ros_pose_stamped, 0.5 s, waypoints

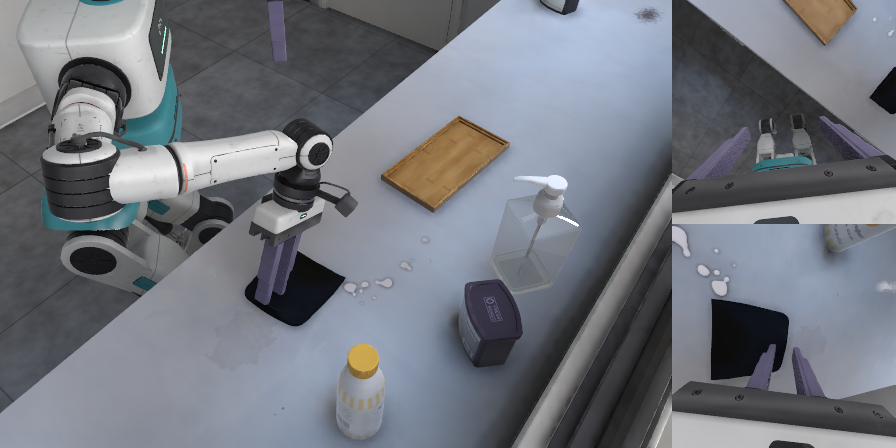R 321 -489 38, -29 -33 -90, -59 -68 43, 31. L 369 -51 242, 0 0 -100, 0 -100 0, 128. Camera 365 -1037 816, 8 66 -75, 99 -12 0
right_pose: {position: {x: 0.3208, y: -0.4889, z: 0.0380}, orientation: {x: 0.914, y: -0.338, z: -0.080, w: 0.208}}
right_gripper: {position: 0.0311}
left_pose: {position: {x: 0.3691, y: -0.0511, z: 0.2415}, orientation: {x: 1.000, y: 0.000, z: 0.000, w: 0.000}}
left_gripper: {position: 0.1280}

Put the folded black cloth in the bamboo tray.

right_pose: {position: {x: 0.3245, y: -0.4853, z: 0.0695}, orientation: {x: 0.925, y: -0.342, z: -0.061, w: 0.157}}
